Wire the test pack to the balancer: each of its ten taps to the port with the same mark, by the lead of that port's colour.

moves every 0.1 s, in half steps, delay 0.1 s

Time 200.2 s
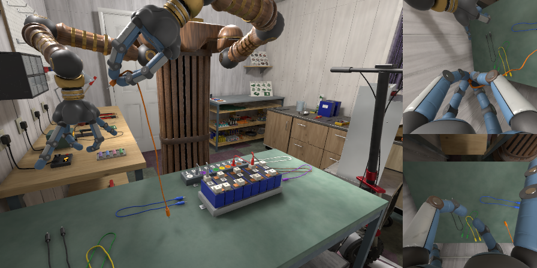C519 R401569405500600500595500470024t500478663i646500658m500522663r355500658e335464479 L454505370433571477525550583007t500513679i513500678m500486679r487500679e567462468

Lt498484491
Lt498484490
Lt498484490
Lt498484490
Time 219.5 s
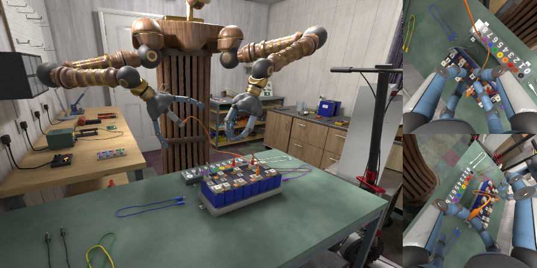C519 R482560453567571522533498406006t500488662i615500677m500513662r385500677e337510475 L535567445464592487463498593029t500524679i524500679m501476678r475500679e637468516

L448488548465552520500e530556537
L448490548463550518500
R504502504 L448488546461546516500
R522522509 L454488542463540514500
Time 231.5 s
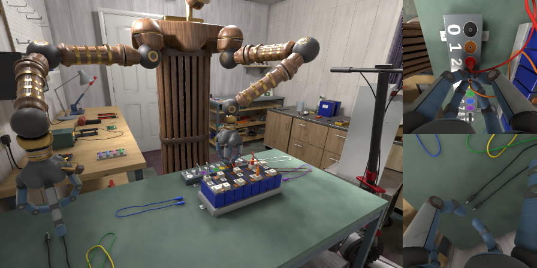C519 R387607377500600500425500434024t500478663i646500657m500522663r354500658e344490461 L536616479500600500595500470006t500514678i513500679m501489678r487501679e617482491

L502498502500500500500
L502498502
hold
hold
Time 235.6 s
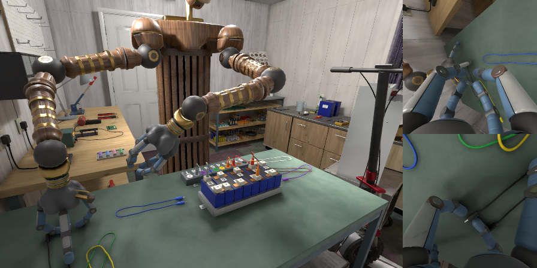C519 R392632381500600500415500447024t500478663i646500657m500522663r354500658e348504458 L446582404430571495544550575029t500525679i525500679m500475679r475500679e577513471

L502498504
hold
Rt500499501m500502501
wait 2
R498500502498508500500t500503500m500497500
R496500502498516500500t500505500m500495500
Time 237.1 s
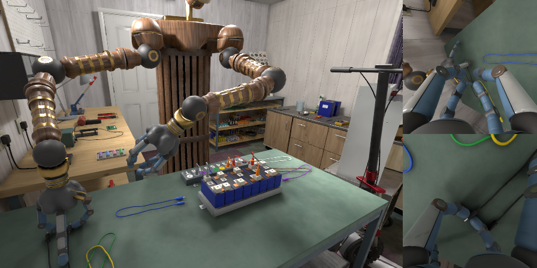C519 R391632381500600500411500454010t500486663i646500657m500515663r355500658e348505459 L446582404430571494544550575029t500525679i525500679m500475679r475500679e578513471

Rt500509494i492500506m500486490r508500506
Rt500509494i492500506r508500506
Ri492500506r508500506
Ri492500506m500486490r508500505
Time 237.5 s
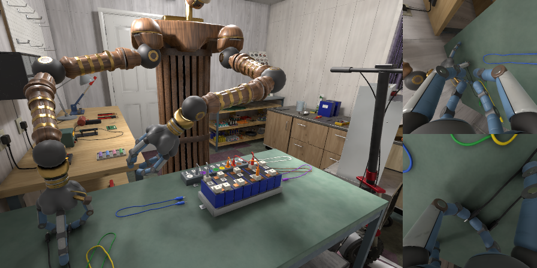C519 R391632381500600500411500454006t500487661i638500663m500513661r362500664e348505459 L446582404430571495544550575029t500525679i525500679m500475679r475500679e578513471

R502486502i492500505r508500505
R502460502i492500505r508500505
R504440506500494498500i492500505r508500505e490464504
R509430514500486492500i492500505r508500504e483464515 L502496504
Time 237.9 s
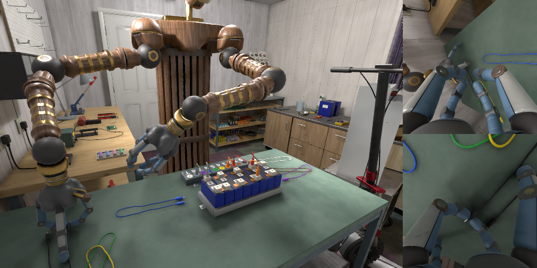C519 R391628381500600500411500454006t500487662i630500669m500513661r370500669e347502459 L446582404430571495544550575029t500525679i525500679m500475679r475500679e578513471

R517426521499472480500i492500505r508500504e472480533
R521426529497456468500i491500504r507500504e460498554
R526426533494446462500i493500504e461514560
R528422535490444460500i494500503r504500503e463524564
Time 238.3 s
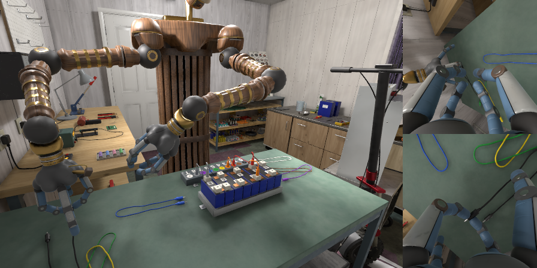C519 R395612385514599500424511436006t500487662i622500674m500513661r379500674e339496468 L447582404429571495544550575029t500525679i525500679m500475679r475500679e578513471

R530422535486444459500r504500502e467536566
R530422537482444457500e473544563
R530420537478446457500e481552557
R532420537474450457500e487558555
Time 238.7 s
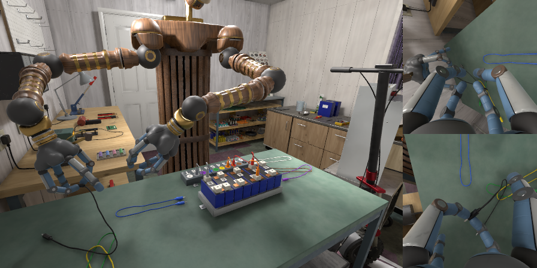C519 R402595393542591502463520409006t500487662i616500677m500513661r384500677e331501483 L446582404430571495544550575029t500525679i525500679m500475679r475500679e578513471

R536434534472454459500e494566546
R541456530470458461500e504574534
R553488524479470471500e513570515
R565526515491488486500e518554493
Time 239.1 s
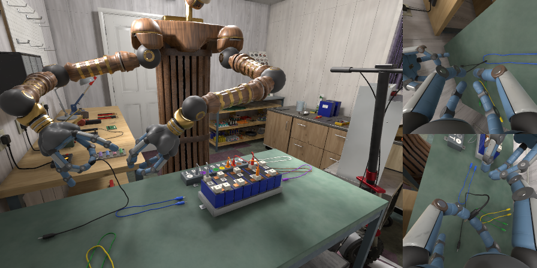C519 R410580400566575504501504400006t500487662i616500677m500513661r384500677e328513495 L446582404430571495544550575029t500525679i525500679m500475679r475500679e578513471

R571552511e521544481
R568560507500500498500e523542477
R566552507e521534477
R564536507
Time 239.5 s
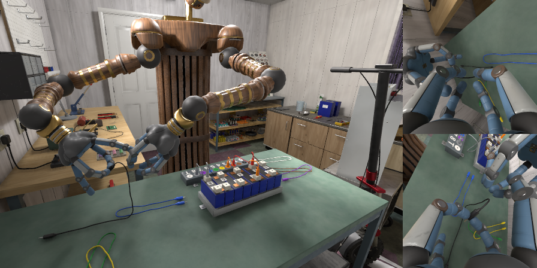C519 R424590402570571506507501400006t500487662i616500677m500513661r384500677e332523493 L447582404429571495544550575029t500525679i525500679m500475679r475500679e578513471

R560512507
R552484506
R546468506 Lr500499500
R540462504e503480476
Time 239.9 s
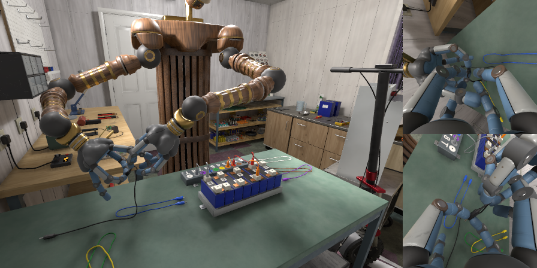C519 R437593403570571506507501400006t500487662i616500677m500513661r384500677e335526489 L446582404430571494544550575029t500525679i525500679m500475679r475501679e578513471

R528470503 Lr501499500
R512484501
R504494504
hold
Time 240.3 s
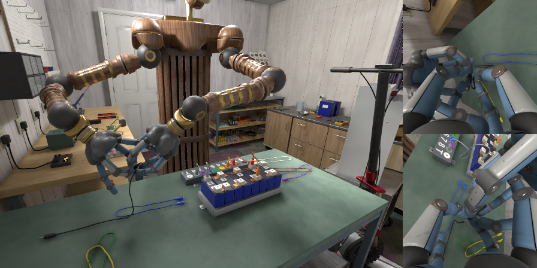C519 R443588403570571505507501400006t500487662i616500677m500513661r384500677e335523486 L447582404430571495544550575030t500525679i525500679m500475679r475500679e578513471

Lr501500499
hold
Lt500495500i495500500m500505500r506500500
Lr504500500
Lt500495500m500505500r505500500
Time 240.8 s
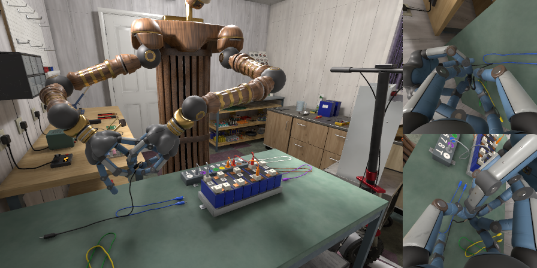C519 R443588404570571505507500400006t500487662i616500677m500513661r384500677e335523486 L446582404430571495544550575028t500524679i525500679m500476679r476500679e578513471

Lt500495500i495500500m500506500r506500500
Lt500495500i495500500m500506500
Lt500495500i495500500m500506500r506500500
Lt500494500i494500500m500507499r507500499
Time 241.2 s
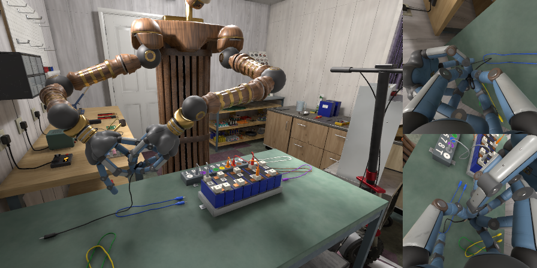C519 R443588404570571505507500400006t500487662i616500677m500513661r384500677e335523486 L446582404429571494544550575016t500517679i519500679m500481680r481500680e578513471

Lt500494500i494500500m500507499r507500499
Lt500500499i493501499r508500499
Li498501498m500503498r509500498
Lt500493497i491501495m499510495r509499495
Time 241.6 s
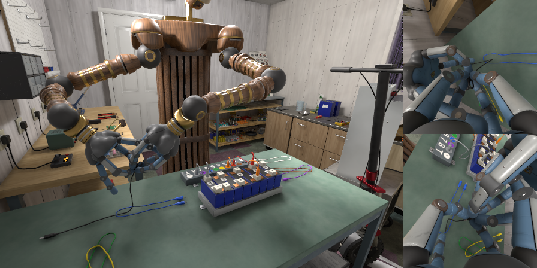C519 R443588404570571505507500400006t500487662i616500677m499513661r384500677e335523486 L447582404429571494544550575009t500514680i516499681m501484681r484501681e578513471

Lt500485493i480501488m499520488r519498487
Lt500479489i471501482m499529481r528498480
Lt500479487i469501480m499532479r530498479
hold
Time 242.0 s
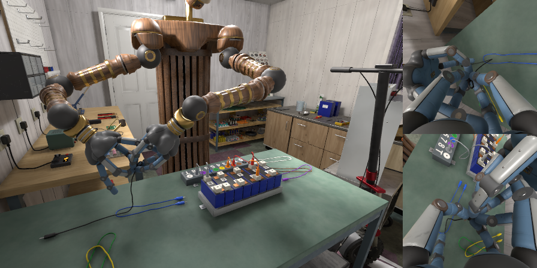C519 R443588404571571505507500400006t500487662i616500677m499513661r384500677e335523486 L446582404429571495544550575007t500511679i514499679m500485680r487501680e578513471

hold
hold
Rt500504497m501493495
Rt500499500m500499500
Rm500501500
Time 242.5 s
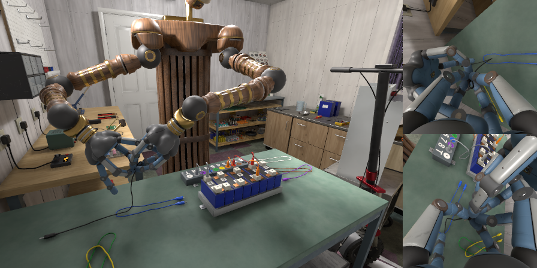C519 R443588404571571505507501400007t500487662i616500677m499514662r384500677e335523486 L447582404429571495544550575006t500511679i513498679m500485680r487502680e578513471

Rt500498500m500501500
Rt500498499m500502499
Rt500497500m500502499 Lt500485491i478502486m501525485r522498486
Rt500493501i512500493m501507500r487500494 Lt500485492i478502487
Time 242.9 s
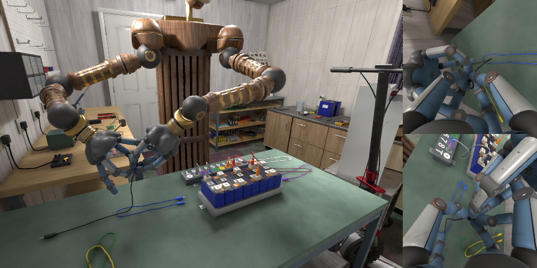C519 R443588404570571505507501400012t500485662i616500677m499516662r384500677e335523486 L446582404429571495544550575006t500511679i513498679m499485680r487502680e578513471

Ri519500489m502507501r483500491
R500498502i520500488m502508501r483500490
Ri514500491m502505501r484500489
R498500502i514500490m500500501r486500489 Lt500484490i475502484m500528483r524499484
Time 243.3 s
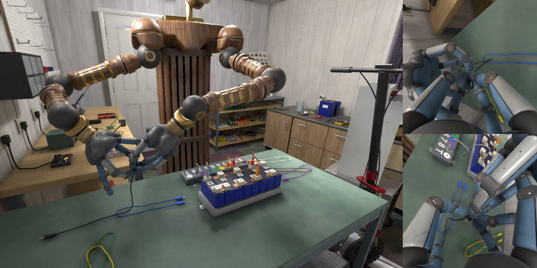C519 R443588404570571505507500400025t500478663i628500671m500523662r368500668e335523486 L447582404430571494544550575006t500511679i514498680m500484681r487501680e578513471

R494504502i514500490m500498500r489500491 Lt500482489i473502482m500530481r527499482
R488508503i516500488 Lt500480487i470502479m500533478r529499479
R486512503i516500488r497500497
R478518501i515500487r498500499 Li471502480r529499480
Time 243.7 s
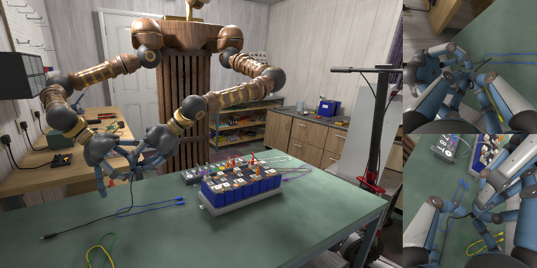C519 R441590403570571505507500400025t500478663i638500664m500523663r355500658e335524486 L447582404430571495544550575006t500510679i513498679m499485681r487501680e578512471

R464530500i515500486 Lt500483489i474502483m501529481r526499483
R448520500i507500493 Lt500486492i478502487m501525485r521499487
R432488501i498500502e487488521
R424456500i494500506e481468517
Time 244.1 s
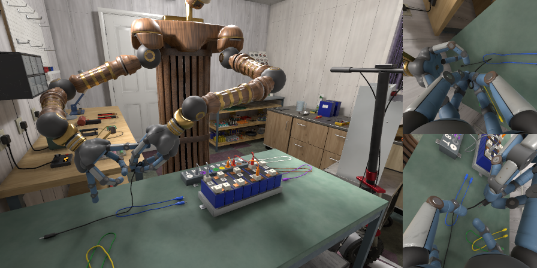C519 R431594403571571505507500400025t500478663i653500651m500522663r354500657e334527490 L446582404430571495544550575006t500511679i513498680m499484681r487501680e578513471

R420434496e481462515
R423442490506506508500i497500503e484452501
R427470475515518521500e491436474
R432504463521528531500i499500501e500430452
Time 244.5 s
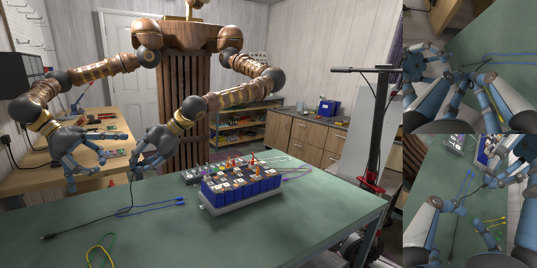C519 R413583400568574504503504400024t500478663i647500657m500522663r354500658e329518495 L446582404430571494544550575007t500511679i513498680m499484681r487501680e578513471

R438530453526538539500e509428438
R442544449526544545500e519432429
R442546449522548545500e527438425
R442548449516550545500e533442424
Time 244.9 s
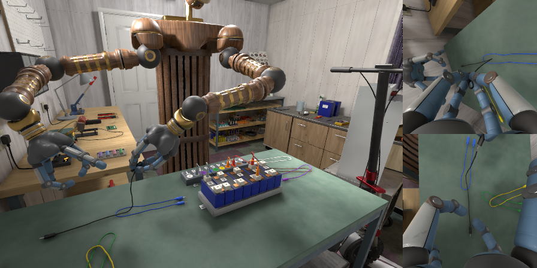C519 R399591388544590504470519406024t500478663i646500657m500522663r354500658e331503483 L446582403430571495544550575007t500511679i513498680m499484681r487501680e578513471

R442548449512552545500
R446546452508550544500
R452542456504544538500
R462532466501534530500
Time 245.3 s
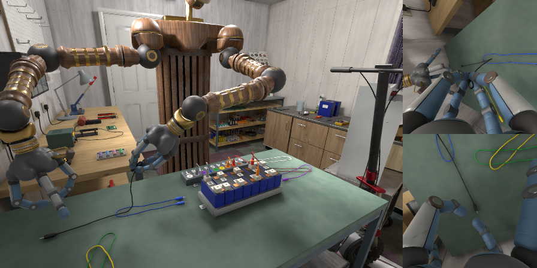C519 R385602377514599501432511427024t500478663i646500657m500522663r354500658e339492468 L446582404430571495544550575007t500511679i513498680m499484681r487501680e578513471

R475522479499524522500
R488512491499514514500
R496504498
Re508500492
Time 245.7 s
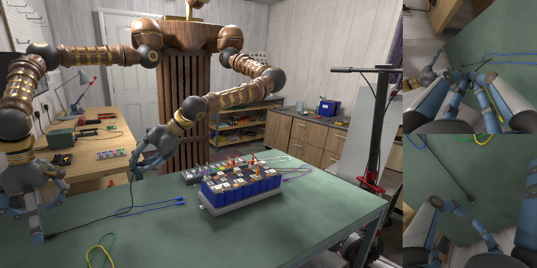C519 R380607371501600500421501439024t500478663i646500657m500522663r354500658e344491461 L446582404430571495544550575007t500511679i513498680m499484681r487501680e578513471

R502498504498500502500
hold
hold
R500498502500484500500
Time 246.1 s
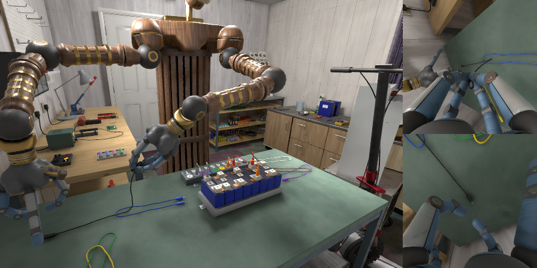C519 R380607371500600500421499439024t500478663i646500657m500522663r354500658e345490460 L446582404430571495544550575007t500511679i513498680m499484681r487501680e578513471

R500498502500466500500
R500498502500454500500
R500496502500444500500e506508494
R500496502500440500500
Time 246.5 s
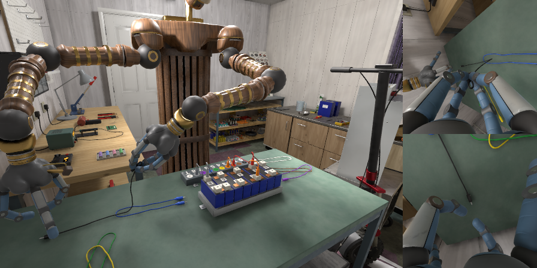C519 R379607371500600500441500420024t500478663i646500657m500522663r354500658e345491460 L446582404430571495544550575007t500511679i513498680m499484681r487501680e578513471

R502498500500440500500
R502500500500440500500e508510492
R500498500500440500500
R500496502500440500500
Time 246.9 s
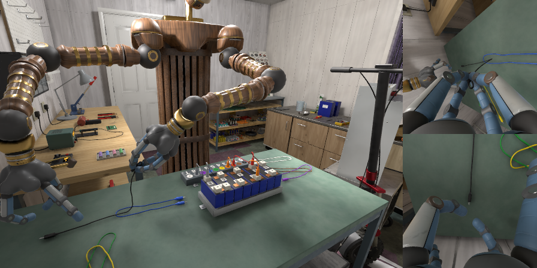C519 R379607371500600500484500401024t500478663i646500657m500522663r354500658e345492460 L446582404430571495544550575007t500511679i513498680m499484681r487501680e578513471

R502496502500440500500e508504492
R502496500500442500500
R500496500500446502500
R500498502500456502500
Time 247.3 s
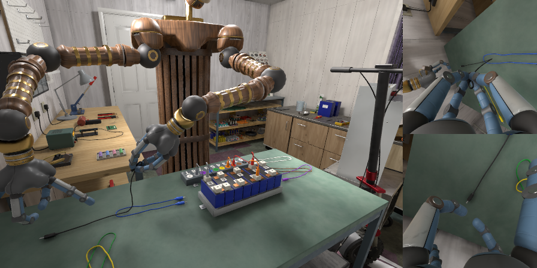C519 R379607370500600500529500404024t500478663i646500657m500522663r354500658e345492460 L446582404430571495544550575007t500511679i513498680m499484681r487501680e578513471

R500496502498470500500
R500498502498486500500
R502498502500496500500
hold
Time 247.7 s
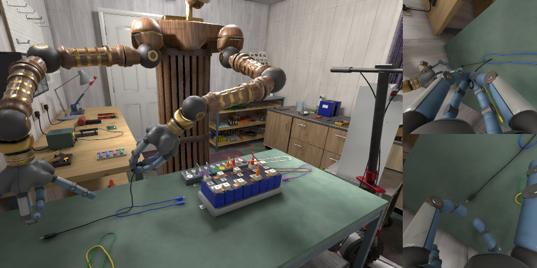C519 R379607370500600500547500412024t500478663i646500657m500522663r354500658e345493460 L446582404430571495544550575007t500511679i513498680m499484681r487501680e578513471

hold
R500526504500504500500e510516492
R500556506500506500500
R500568506500506500500
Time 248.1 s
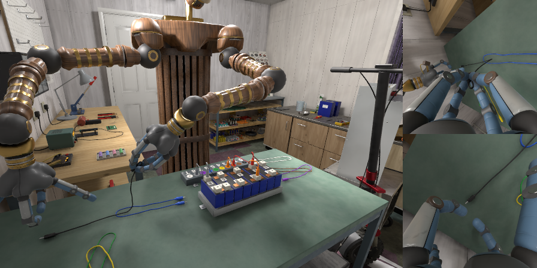C519 R379611370500600500546500411024t500478663i646500657m500522663r354500658e345494460 L446582404430571494544550575007t500511679i513498680m499484681r487501680e578513471

R500564506500506500500
R500556504e518540489
R502546504
R502532504
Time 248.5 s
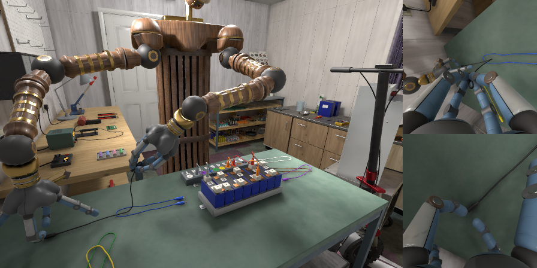C519 R379625371500600501543500410024t500478663i646500657m500522663r354500658e348504458 L446582404430571495544550575007t500511679i513498680m499484681r487501680e578513471

R500520504
R502516504
R502514502
R500506502
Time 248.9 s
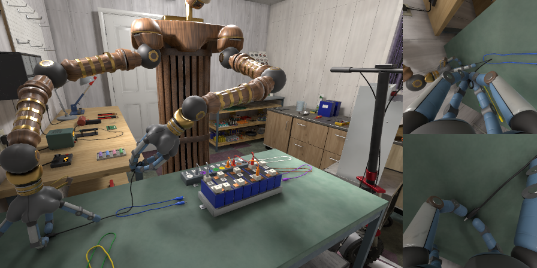C519 R379631371500600501543500410024t500478663i646500657m500522663r354500658e349508458 L446582404430571494544550575007t500511679i513498680m499484681r487501680e578513471

hold
hold
R500498502498498500500t500505500m500495500
R500496502498494500500
hold
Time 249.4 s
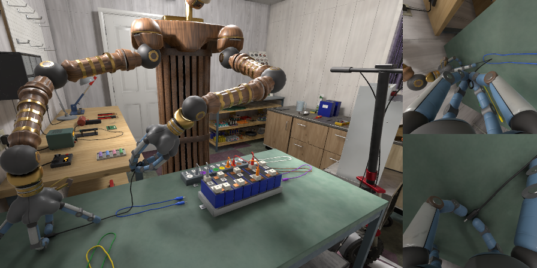C519 R379632371500600500544500410023t500479663i646500657m500521663r354500658e350509458 L446582404430571495544550575007t500511679i513498680m499484681r487501680e578513471

Rt500505500m500495500
Rt500505500m500495500
Rt500505500m500495500
Rt500501500m500499500
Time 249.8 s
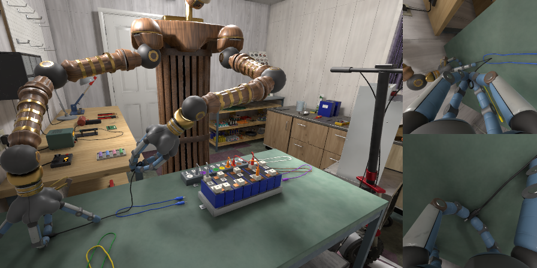C519 R379632371500600500545500411010t500486663i646500657m500516663r354500658e349509458 L446582404430571495544550575007t500511679i513498680m499484681r487501680e578513471

Rt500504497i497500503m500493495r502500501
Rt500508493i493500506m500487490r505500505
Rt500511491i493500506m500483487r508500507
Ri492500506r508500506
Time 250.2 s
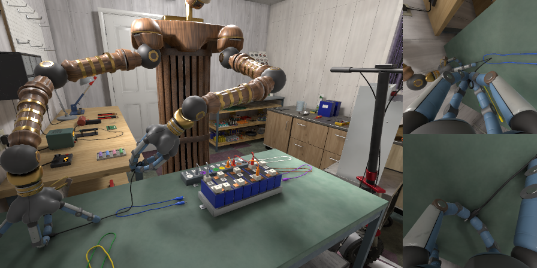C519 R379632371500600500545500411007t500487663i644500659m500514663r356500660e349509458 L446582404430571495544550575007t500511679i513498680m499484681r487501680e578513471

Rt500510493i492500506r508500506
Ri492500506r508500506
Ri492500506r508500506
R500486502i492500505r508500505
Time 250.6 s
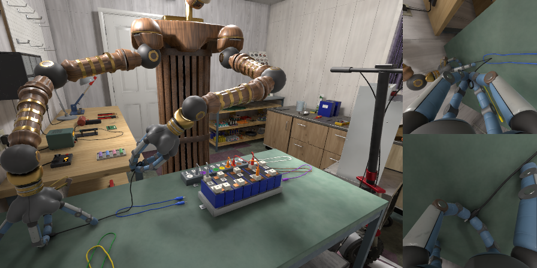C519 R379631371500600500545500411006t500488662i636500665m500513662r363500665e349508458 L446582404430571495544550575007t500511679i513498680m499484681r487501680e578513471

R500460502i492500505r508500505e498478496
R512440509502500500500i492500505r508500505e494464498
R533432522504500496500i492500505r508500505e490464504
R560436535504500492500i492500504r508500504e488468509 L512490507502496498500
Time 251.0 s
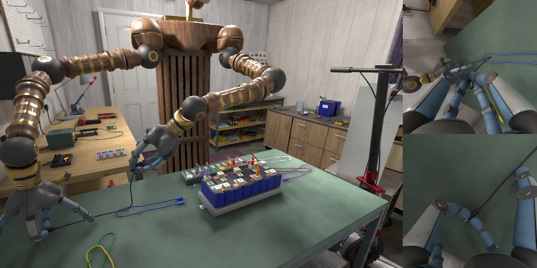C519 R380624371500600500545500411006t500488662i628500671m500513662r372500671e348503458 L446582404430571495544550575007t500511679i513498680m499484681r487501680e578513471

R582440548505498488500e492474504 L529478515508490496500
R595442556509498486500e494482504 L547462522516484493500
R597440556509500486500i496500502r504500502e494482506 L565446527524476489500t500485491i477502485m501526484r523499485
R599442557509500484500e496486504 L582442534527470485500t500483489i474502483m501529482r526499483
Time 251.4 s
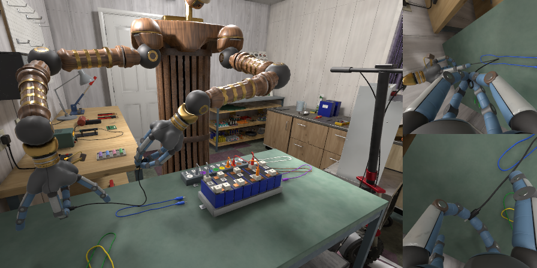C519 R396611381508600504546500411006t500488662i620500675m500513662r380500675e344495461 L452578406432573494540544581007t500511679i513498680m499484681r487501680e583507472

R599442557509500484500e498488502 L592442540529468483500t500481488i472502481m501532480r528499481
R597444558509498486500e504492494 L598452541531464483500t500480487i471502479m501533478r529499479
R597442556509498484500e504492494 L602462543529462483500i471502480r529499480e553420528
R599442557509500484500e504496494 L606476545527462483500e554426534
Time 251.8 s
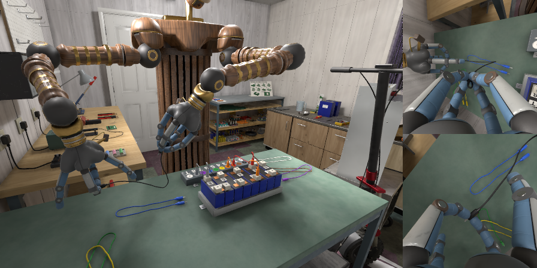C519 R417598394518598510546500411006t500488662i616500677m500513662r383500677e343490463 L472566414442582495520521596006t500510679i513498679m499485681r487501680e597487476

R599440555507500484500e508498492 L608484543527460483500e548430536
R599444557509498484500e509502488 L608494545525460483500e544438538
R597444556509498484500e511502485 L608496545523460483500e540438540
R599444555509500484500e513504483 L610498545521460483500e538442542
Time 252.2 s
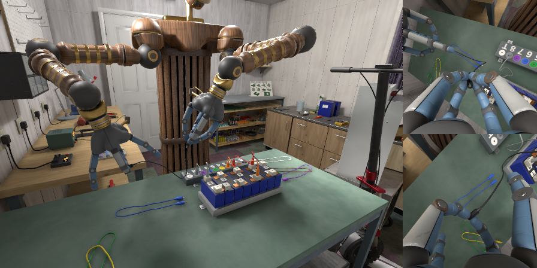C519 R439586407529594516547501412006t500488662i616500677m500513662r384500677e343488462 L495563424454589495491501600006t500510679i513498679m499485681r487501680e609470485

R599444557507500484500e517506479 L610500545521460481500e536446544
R601442557507500484500e519508477 L608498545519458481500e530444545
R599444557509500486500e523510473 L608498545517456481500e534458548
R599448557509498484500e527512469 L608498545515458481500e546486552
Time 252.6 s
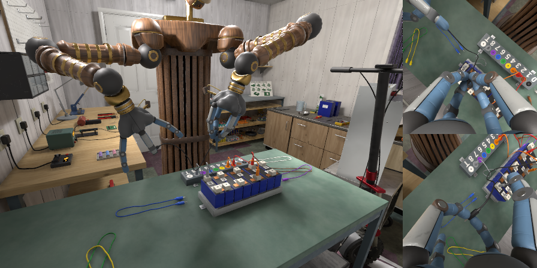C519 R460573420539590521547501412006t500488662i616500677m500513662r384500677e346487459 L520564434467594497459489591006t500510679i513498679m499485681r487501680e618456497

R603454557507498484500e530516467 L610500545513458481500e553506554
R605462559507500484500e536522462 L610500545511454481500e553512556
R607470561507500484500e540526460 L608502545511452479500e547508554
R607476563507500484500e546530458 L606510543509452480500e544516552
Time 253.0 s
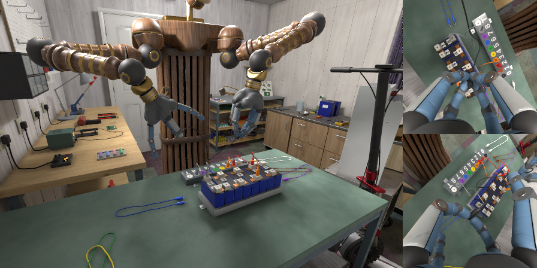C519 R483563433548584527547501412006t500488662i616500677m500513662r384500677e353488452 L544564444481598498430488570006t500510679i513498679m499485681r487501680e629454511

R607480563507498484500e554532455 L602522541507456482500e536512546
R605484561507498484500e558530453 L592540538505460484500e521506531
R601484557507500484500e560528457 L576558531503464484500e511508514
R584486548505500488500 L551566522501474488500e504520496
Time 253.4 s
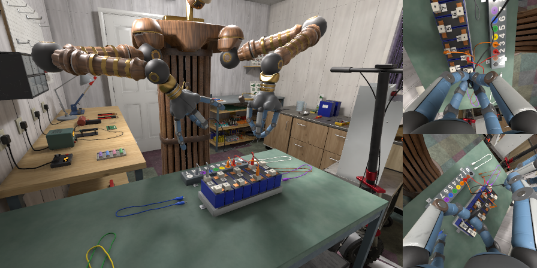C519 R506558447556576532548501412006t500488662i616500677m500513662r384500677e364493442 L566569454494600499409495542006t500510679i513498679m499485681r487501680e637455522

R560490535504500490500 L521562511500488494500e501530486
R535494522 L504544504
R512498509502502496500 L498518502
Lt500483489i474502483m501529481r526499483
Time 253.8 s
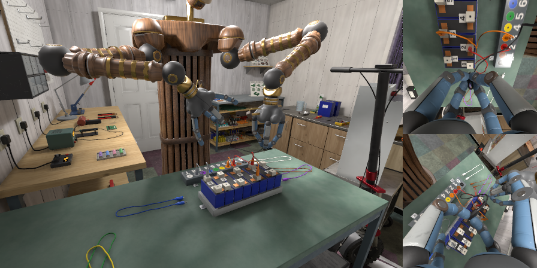C519 R520556455561572534548501413006t500488662i616500677m500513662r384500677e373495436 L574582456499600500405500530006t500510679i513498679m499485681r487501680e638460521

R498500502500500498500 Lt500486492i479502487m501525485r521499487
hold
hold
hold
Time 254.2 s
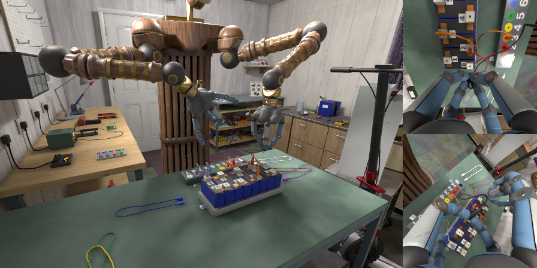C519 R520556456562571535548501412006t500488662i616500677m500513662r384500677e373496436 L573582456500600499405500530006t500511679i513498680m499484681r487501680e638460521

hold
R498500502
L498498502
hold
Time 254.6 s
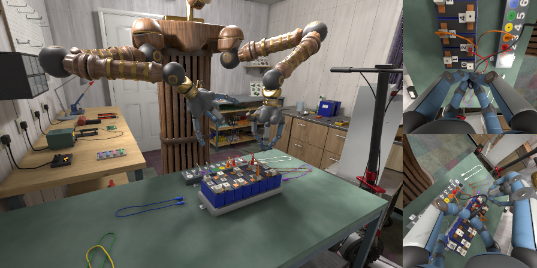C519 R521556455562571535548501412006t500488662i616500677m500513662r384500677e373496436 L573583456500600499405500531007t500511679i513498680m499485681r487501680e638460521

hold
L500514502
L500528502502500500500
L500534502
L500532500
